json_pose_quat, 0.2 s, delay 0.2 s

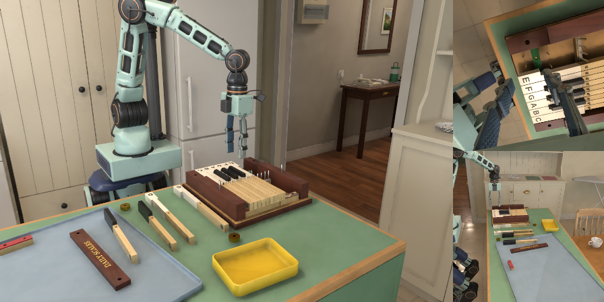R 369 232 109, -1 -1 -100, 100 -1 -1, 58. Base. Camera 1254 -379 472, -79 52 -32, 55 84 0
{"arm": {"position": [0.369, 0.232, 0.109], "rotation": [0.002, 0.710, 0.704, -0.007], "gripper": 0.058}, "base": [0.000, 0.000, 0.000]}

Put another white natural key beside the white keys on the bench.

{"arm": {"position": [0.369, 0.235, 0.096], "rotation": [-0.001, 0.710, 0.704, -0.002]}}
